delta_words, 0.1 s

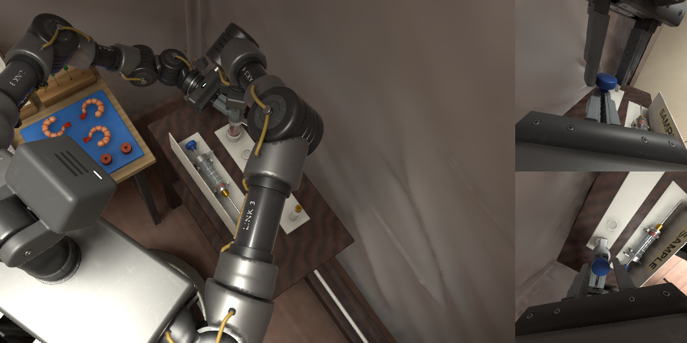R 57 1063 576, 0 100 0, -16 0 -99, 40. L 57 1103 576, 83 10 -54, -55 0 -84, 5. Base. Camera 1248, 10 93 35, 99 -10 0

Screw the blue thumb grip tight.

R right 0 ccw 24 L right 0 tipaway 0 close 5 B500500500
